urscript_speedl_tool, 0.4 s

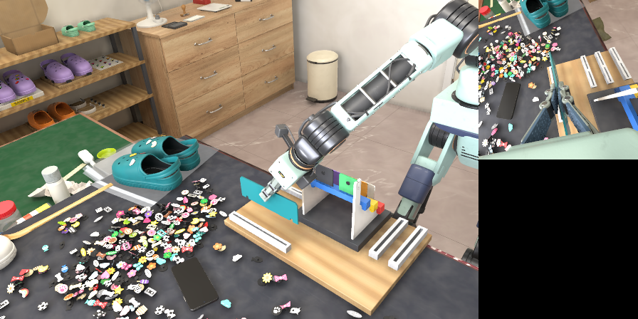R 1 617 794, -43 80 42, 71 1 71, 3. Base. Camera 771, -6 54 84, 99 11 0

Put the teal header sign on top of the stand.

speedl(in_tool([0.024, 0.100, -0.212, 0.00, 0.00, 0.00]), a=5)
rq_move(255)
set_base([0.000, 0.000, 0.000])
